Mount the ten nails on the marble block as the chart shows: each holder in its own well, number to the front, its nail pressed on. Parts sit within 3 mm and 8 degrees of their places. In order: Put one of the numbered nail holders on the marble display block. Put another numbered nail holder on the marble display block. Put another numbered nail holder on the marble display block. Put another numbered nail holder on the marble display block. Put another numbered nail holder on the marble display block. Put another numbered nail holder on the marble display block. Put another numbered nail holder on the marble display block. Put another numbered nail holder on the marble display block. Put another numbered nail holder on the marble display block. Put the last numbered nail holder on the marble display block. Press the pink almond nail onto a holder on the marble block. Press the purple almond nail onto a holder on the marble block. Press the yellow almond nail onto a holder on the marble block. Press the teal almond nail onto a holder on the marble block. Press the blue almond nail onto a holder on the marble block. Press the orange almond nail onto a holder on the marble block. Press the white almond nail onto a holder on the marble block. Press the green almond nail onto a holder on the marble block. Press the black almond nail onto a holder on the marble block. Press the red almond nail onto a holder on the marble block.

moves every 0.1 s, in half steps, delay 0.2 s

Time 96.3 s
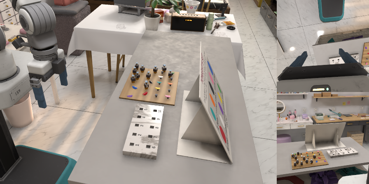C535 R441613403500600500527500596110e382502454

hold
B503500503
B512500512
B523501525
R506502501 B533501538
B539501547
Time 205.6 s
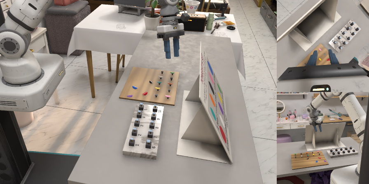C535 R539623482512594468422489438038e451522484

R499630506539584493500
R498620508539590497500
R498598508533580501500
R498572508525562504500
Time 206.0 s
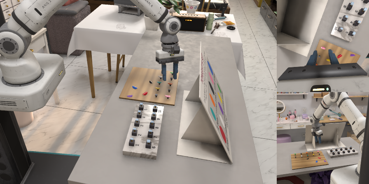C535 R539647483506598482404501473038e461533482

R498542504514536503500
R497522501506516501500
R500508500
R500504500
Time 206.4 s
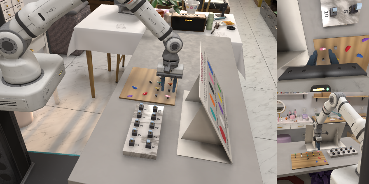C535 R538663484500600499402500518038e469542479

R500500500
hold
hold
hold
R500508500
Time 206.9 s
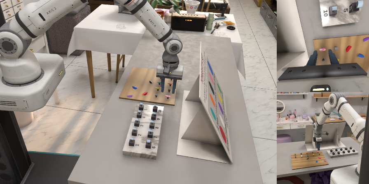C535 R538664484500600500402500520038e469543478

R500516500
R502526501
R502528501
R499524502
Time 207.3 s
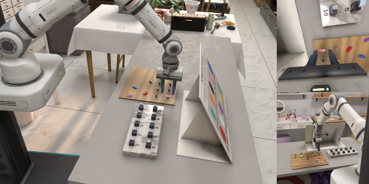C535 R538666484500600500402500520038e470544478

R498516499
hold
hold
R500500500
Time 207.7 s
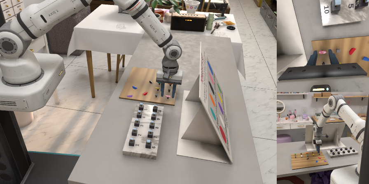C535 R538671484500600500402500520038e472547479

R499500502500500500477
hold
hold
hold
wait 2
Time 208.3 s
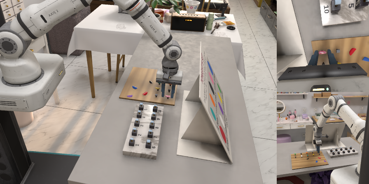C535 R538671484500600500402500520026e472547479

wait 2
R500490500
R499476497
R489450486
R473430469
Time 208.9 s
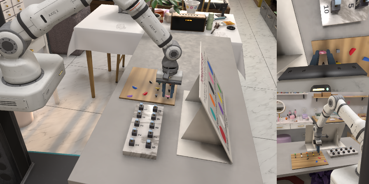C535 R538671484500600500402500520025e472547479

R448434443500498500500
R429454422
R419478408500496500500
R416492404
